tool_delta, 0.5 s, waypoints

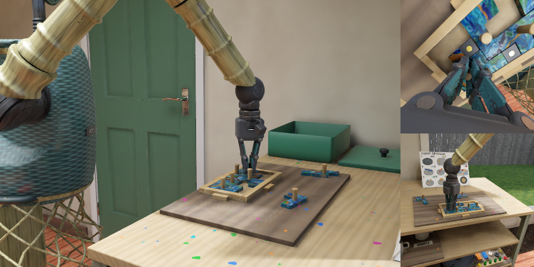R 147 317 1156, 0 100 -1, -100 0 -5, 8. Base. Camera 370, 0 18 98, 100 1 0

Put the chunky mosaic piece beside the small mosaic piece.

R500500502500500500510 B500500500
